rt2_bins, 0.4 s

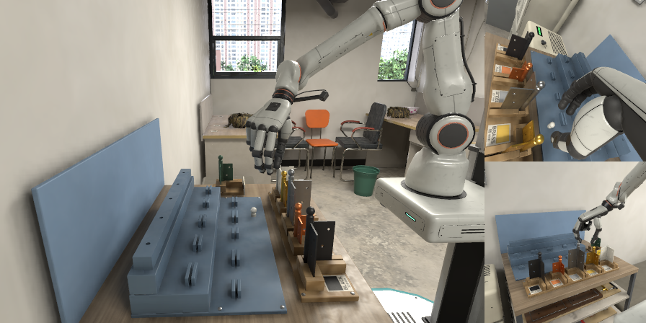R 561 12 111, 6 4 -100, 57 82 7, 46, tips 21 33 176, 33 101 177, 9 100 177, -14 58 89, -31 56 81. Base. Camera 675 801 359, -3 -96 -29, -100 4 0

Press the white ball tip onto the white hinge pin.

0 163 144 75 131 131 129 172 128 129 129 128 128 128 128 128 128 128 128 131 128 128 130 128 128 128
